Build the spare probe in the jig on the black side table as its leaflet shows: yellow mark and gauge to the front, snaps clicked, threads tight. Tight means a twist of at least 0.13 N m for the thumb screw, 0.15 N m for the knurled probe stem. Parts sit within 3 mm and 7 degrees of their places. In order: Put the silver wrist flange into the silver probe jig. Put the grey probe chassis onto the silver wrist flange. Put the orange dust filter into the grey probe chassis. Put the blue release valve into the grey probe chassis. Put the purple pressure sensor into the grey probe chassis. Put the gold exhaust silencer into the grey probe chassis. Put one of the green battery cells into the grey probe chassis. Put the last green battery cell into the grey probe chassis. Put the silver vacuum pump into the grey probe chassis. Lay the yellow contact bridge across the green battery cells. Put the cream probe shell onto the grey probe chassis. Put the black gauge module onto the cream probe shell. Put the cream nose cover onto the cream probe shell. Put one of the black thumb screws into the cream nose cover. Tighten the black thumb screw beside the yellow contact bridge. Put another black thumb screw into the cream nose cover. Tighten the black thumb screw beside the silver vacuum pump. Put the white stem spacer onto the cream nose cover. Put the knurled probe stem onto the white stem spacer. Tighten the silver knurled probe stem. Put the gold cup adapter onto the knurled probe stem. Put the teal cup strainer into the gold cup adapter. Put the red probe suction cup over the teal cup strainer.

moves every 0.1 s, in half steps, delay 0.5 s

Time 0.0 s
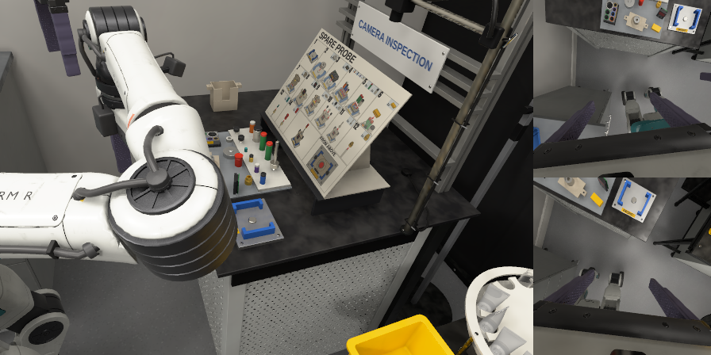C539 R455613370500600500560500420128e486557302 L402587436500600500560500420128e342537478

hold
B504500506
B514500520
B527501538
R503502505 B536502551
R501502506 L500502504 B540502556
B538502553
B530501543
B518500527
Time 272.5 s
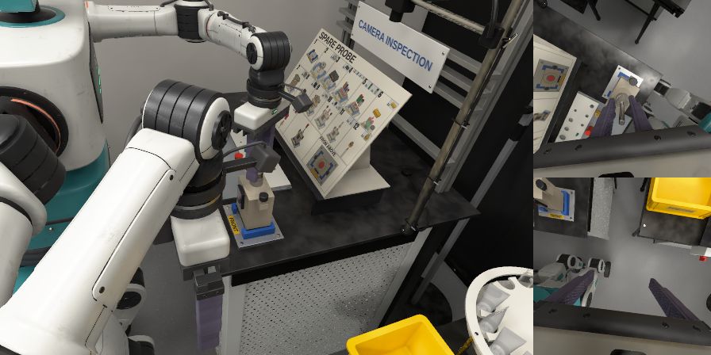C539 R485613320500600500535500406128e456571256 L506627405501600500451501413032e465569468

hold
L500500500501548502500
L500500500501598502500
L500500500500614500500e500494500
L498500501500616500500
L500500500500616500500
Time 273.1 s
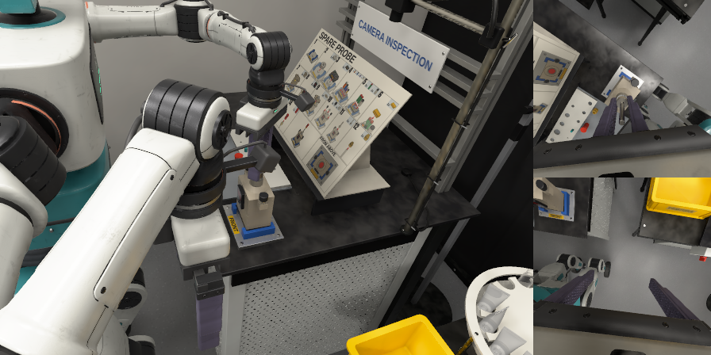C539 R485613320500600500535500406128e457571256 L506627405501600500454500411024e465569468

L500500500501616502500
L500500500500616500500e502498496
L500500500500616500500
L500500500500616500500
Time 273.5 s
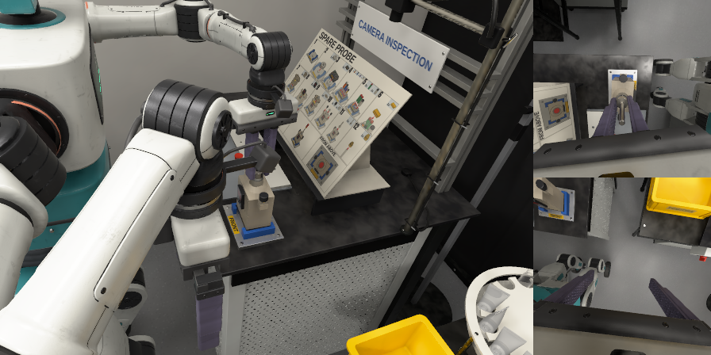C539 R485613320500600500535500406128e457572256 L506627405500600500408500461024e465568468

L500500500500616500500
L500500500500618500500e500496500
L500500500500612500500
L500500500500570500500
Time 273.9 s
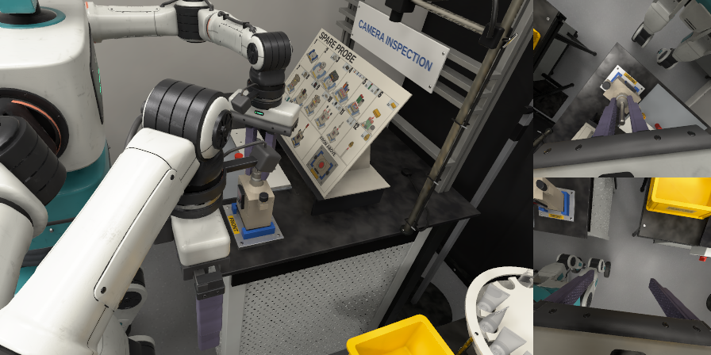C539 R485613320500600500535500406128e457571256 L506627405500600500412500547024e465569468

L499500498500526500500
hold
hold
L500500500500500500510
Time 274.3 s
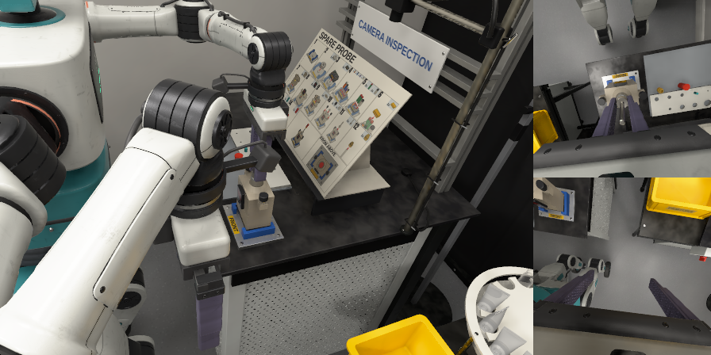C539 R485613320500600500535500406128e457571256 L506627405500600500479500598025e465569468

L500500500500500500509
hold
hold
L500496500
L498480501
